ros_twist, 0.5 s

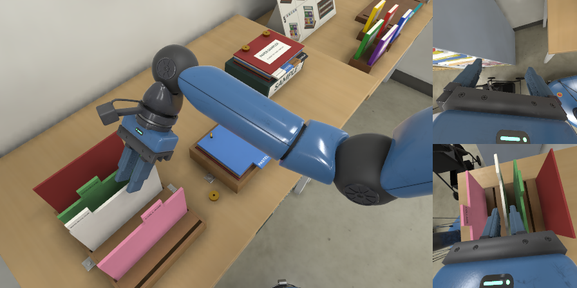R 592 -115 155, 17 62 -76, 96 -26 0, 24. L 405 316 241, 62 19 -76, -40 -76 -51, 94. Base. Camera 342 40 611, 25 -54 -81, -90 -44 2

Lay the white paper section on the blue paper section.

right_twist: {linear: {x: 0.005, y: 0.017, z: -0.021}, angular: {x: 0.00, y: 0.00, z: 0.00}}
right_gripper: {position: 0.024}
left_twist: {linear: {x: 0.000, y: 0.000, z: 0.000}, angular: {x: 0.00, y: 0.00, z: 0.00}}
left_gripper: {position: 0.094}
cmd_vel: {linear: {x: 0.000, y: 0.000}, angular: {z: 0.000}}
